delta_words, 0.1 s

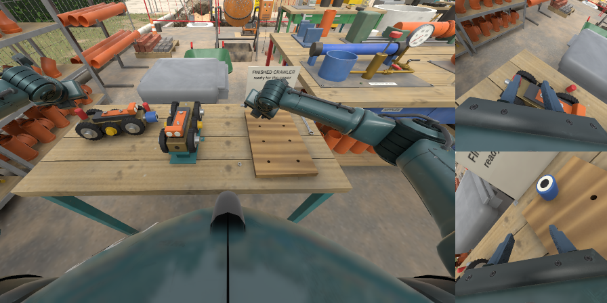R 113 366 528, -4 72 69, 85 39 -36, 72. L -544 291 495, -41 58 71, 87 1 49, 44. Base. Head 0 50. Camera 1296, 0 77 64, 100 0 0

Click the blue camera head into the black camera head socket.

R right 35 up 4 away 31 tipaway 5 ccw 4 tipright 13 L right 0 B500500500
